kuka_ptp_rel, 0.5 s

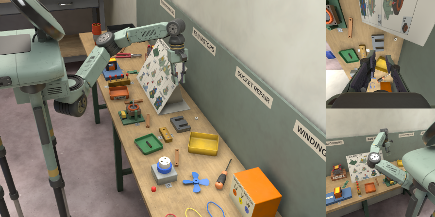R joints -53 111 69 87 60 100 45, 729 -9 228, 4 -23 -97, 100 2 4, 25. Torso joints 619. Base. Camera 186 -1276 1037, 28 76 -58, 95 -32 3

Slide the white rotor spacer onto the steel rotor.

PTP_REL {A1 18.17, A2 2.21, A3 14.27, A4 -14.91, A5 12.07, A6 1.45, A7 3.92}
